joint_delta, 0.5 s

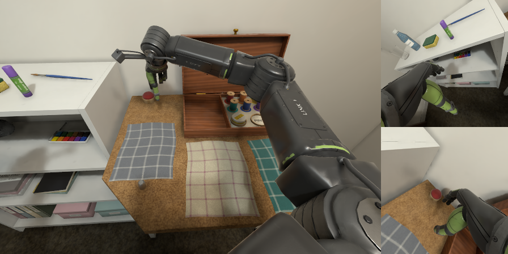R joints 95 36 -83 80 -118 80 -122, 634 -216 96, 0 0 -100, 97 -24 0, 68, tips 15 5 125, 24 88 125, 6 88 125, -10 40 66, -22 39 59. L joints 91 53 -58 107 71 -98 47, 499 251 185, 0 0 -100, -100 0 0, 96, tips 15 12 123, 21 -106 124, 4 -106 125, -13 -107 122, -28 -104 102. Torso joints 234. Base. Head -31 43. Camera 93 -43 428, 62 -38 -68, -52 -85 0

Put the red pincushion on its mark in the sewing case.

R475352504178525376312501t500500500i500500500m500500500r500500500l500500500 L500501500501501499501500 B500500500
